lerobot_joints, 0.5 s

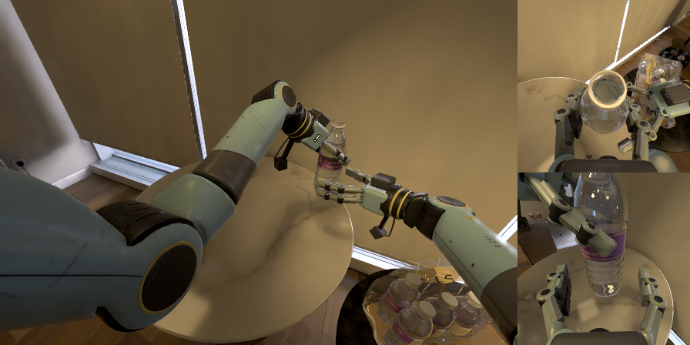R joints 33 -9 41 -98 53 78, 637 51 1039, 47 87 -16, 88 -48 0, 98. L joints 30 -8 78 26 -69 -42, 656 57 1098, 57 -54 -63, -68 -73 0, 57. Torso joints 651. Head 25 33. Camera 152 38 1351, 76 35 -55, 42 -91 0
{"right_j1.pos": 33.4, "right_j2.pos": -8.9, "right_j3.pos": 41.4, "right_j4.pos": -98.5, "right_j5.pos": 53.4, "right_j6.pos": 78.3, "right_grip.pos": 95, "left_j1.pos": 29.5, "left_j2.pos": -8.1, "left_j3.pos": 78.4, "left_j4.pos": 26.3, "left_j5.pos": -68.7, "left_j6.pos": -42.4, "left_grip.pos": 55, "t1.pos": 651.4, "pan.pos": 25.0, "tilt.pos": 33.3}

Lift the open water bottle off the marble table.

{"right_j1.pos": 42.9, "right_j2.pos": -11.3, "right_j3.pos": 23.6, "right_j4.pos": -92.1, "right_j5.pos": 49.4, "right_j6.pos": 68.0, "right_grip.pos": 85, "left_j1.pos": 29.4, "left_j2.pos": -8.2, "left_j3.pos": 78.8, "left_j4.pos": 26.3, "left_j5.pos": -69.0, "left_j6.pos": -42.3, "left_grip.pos": 53, "t1.pos": 651.5, "pan.pos": 25.1, "tilt.pos": 33.4}
